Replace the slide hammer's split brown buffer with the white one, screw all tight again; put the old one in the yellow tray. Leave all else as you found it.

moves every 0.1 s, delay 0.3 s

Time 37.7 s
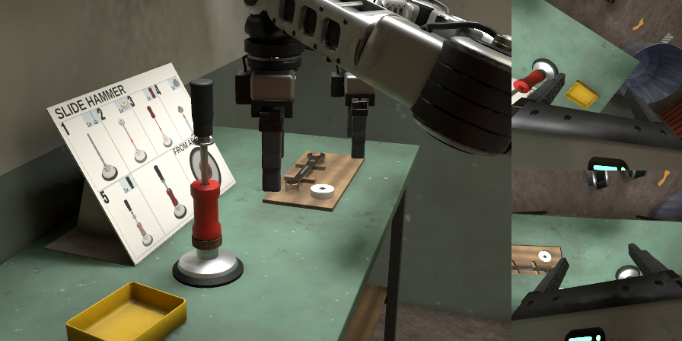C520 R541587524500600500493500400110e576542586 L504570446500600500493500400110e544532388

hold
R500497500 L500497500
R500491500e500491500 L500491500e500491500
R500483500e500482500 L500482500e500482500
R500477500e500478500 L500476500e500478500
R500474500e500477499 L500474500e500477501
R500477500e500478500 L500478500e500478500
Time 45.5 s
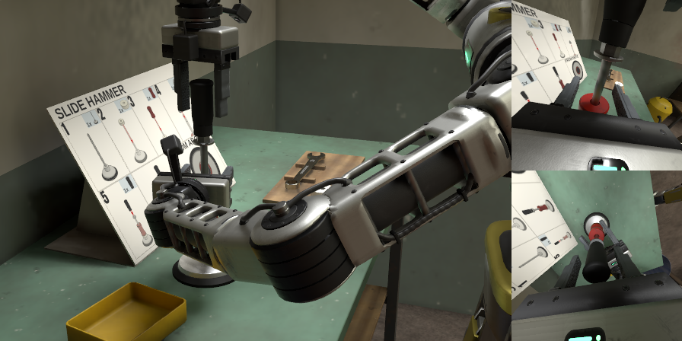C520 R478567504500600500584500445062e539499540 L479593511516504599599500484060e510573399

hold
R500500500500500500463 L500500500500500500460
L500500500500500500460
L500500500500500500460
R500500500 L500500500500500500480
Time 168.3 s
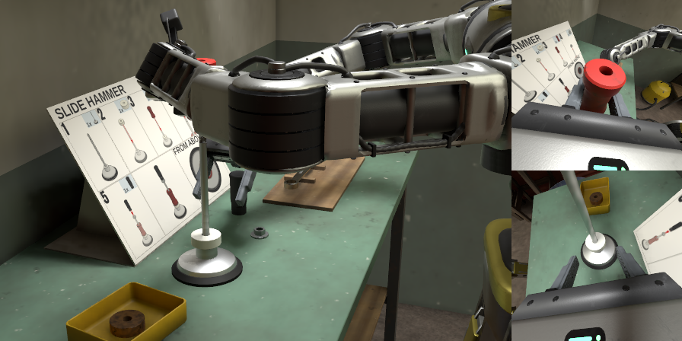C520 R482609517471568433409500540070e559557590 L479561511515535593599500484039e503539396

R510505515511526489500e495484498 L501501499
R510505515510527488500e492486496
R511504514509527487500
R512503514508527487500
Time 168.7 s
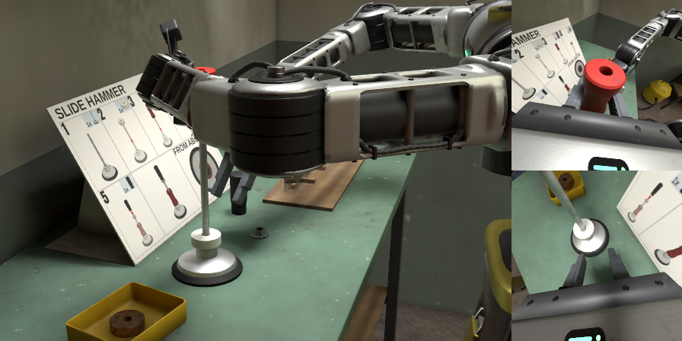C520 R486610523461582458428500569041e559547593 L479564511515535593599500484039e503540396

R513503514507527486500
R514504513506527484500
R514504512504527484500
R514503511502526484500
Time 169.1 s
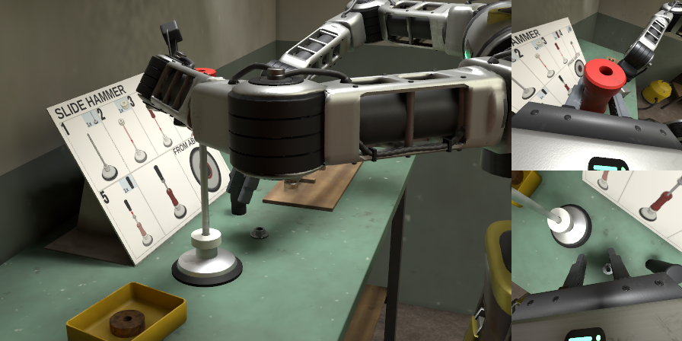C520 R492613530468594488467500594041e554542590 L479564511515535593599500484039e503541396

R514502510500524485500
R513502508499521487500
R509502506499516491500
R506501503499510494500
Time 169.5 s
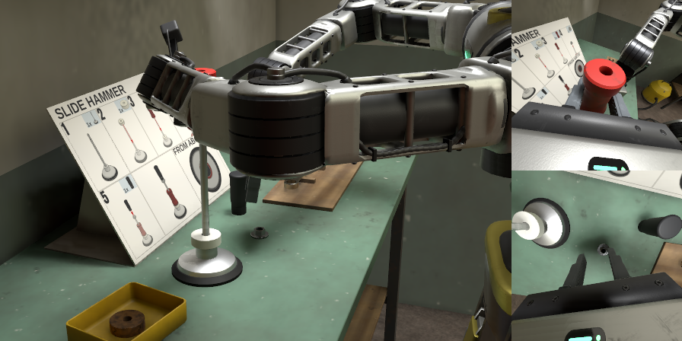C520 R497614535487599500501500600041e551541587 L479564511515535593599500484039e503541396

R503500501500505497500
hold
hold
hold
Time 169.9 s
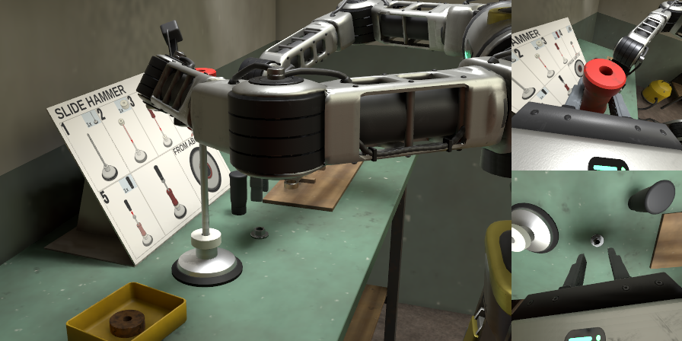C520 R500614537500600500523500597041e550542586 L479564511515535593599500484039e503541396

R501500500
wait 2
R500507500e499500499 L501506500
R500515501e498504498 L501515500
R500526501e497510497 L500526500
R500532500 L500534500
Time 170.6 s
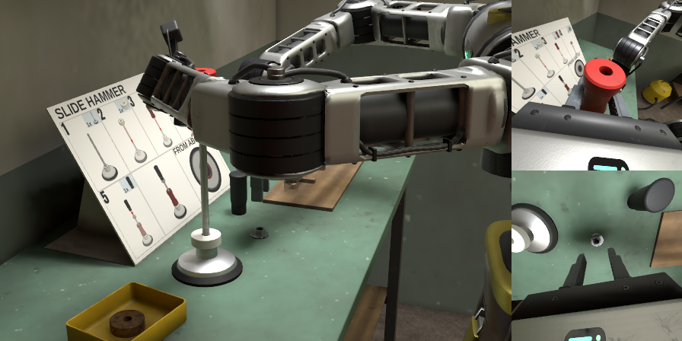C520 R501615537500600500523500597041e550542586 L479564511515535593599500484039e503541396

R500531500 L500538499
R500526501 L501538499
R501517500 L501539499
R500507500 L501539500e504523506
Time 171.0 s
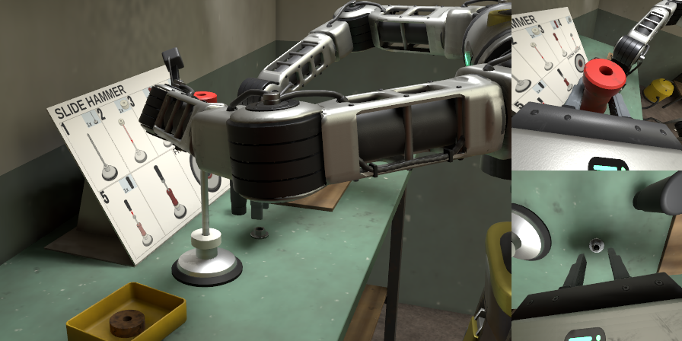C520 R500627537500600500523500597041e548548584 L479578511515535593599500484039e503551397

R500502500 L501538499e505523506
L501536499e505523507
L500531499e504519506
L500522500e503513506
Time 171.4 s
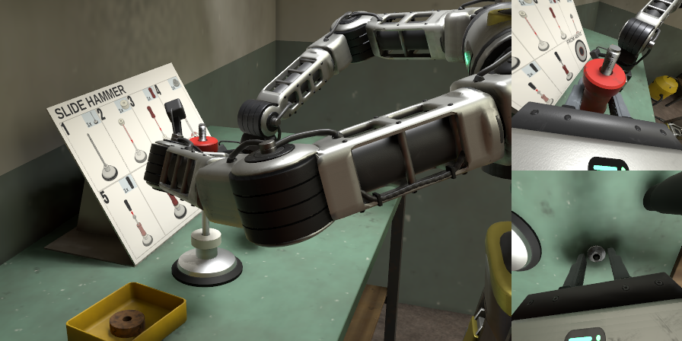C520 R500633537500600500523500597041e548550583 L479594511515535593599500484039e505559399

L501512500e502507503
L501504500e501503501
L501500500e500501500
Le500499499
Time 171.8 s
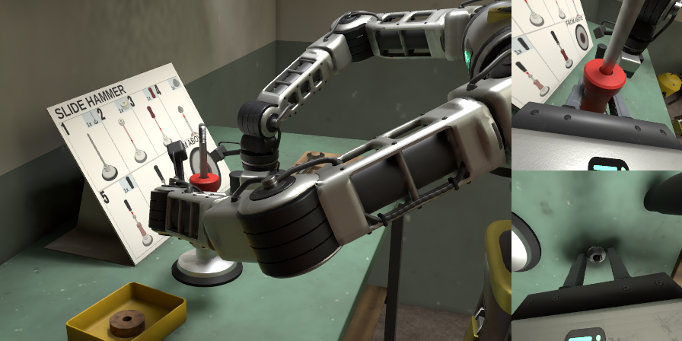C520 R500633537500600500523500597041e548550583 L479609511515535593599500484039e507569402

hold
hold
R500499500500500500468 L500501500500500500527
hold
R500500500 L501501499
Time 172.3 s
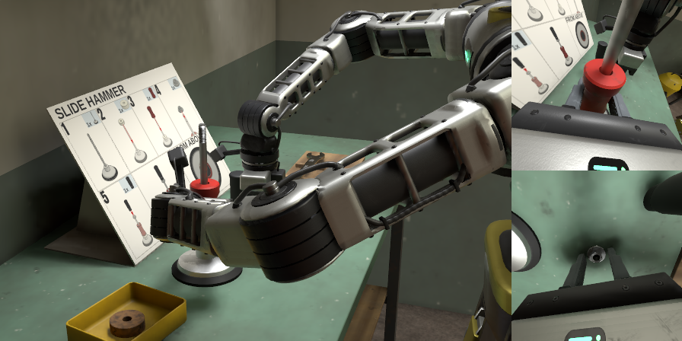C520 R500633537500600500523500597041e548550583 L479610511515534593599500484039e507569402

hold
R500499500 L500499499502500500500
R500498500 L500494500504500499500
R500491500 L500485501509500498500
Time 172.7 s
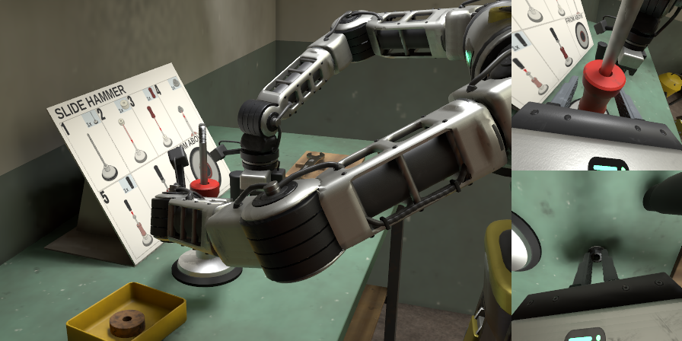C520 R500633537500600500523500597018e548550583 L479610511515534593599500484066e507569402

R500479500 L501474501516500497500
R500466500 L500469500518500497500
R500454499 L500471500516500498500
R500454500 L500478500511500499500e503505499
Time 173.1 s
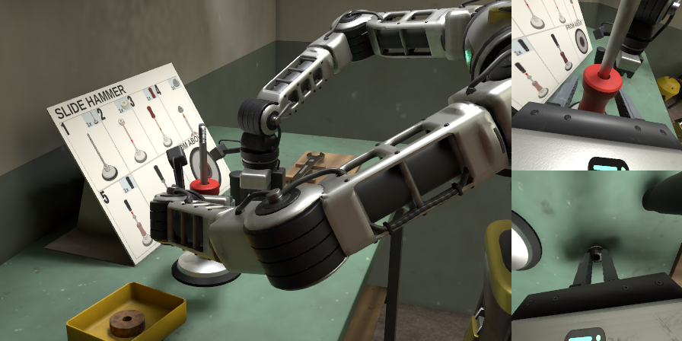C520 R500630537500600500523500597018e549548584 L479605512516524596599500484066e510574401

R501464500 L501486500
R501479500 L500493500
R500492500
R499498500
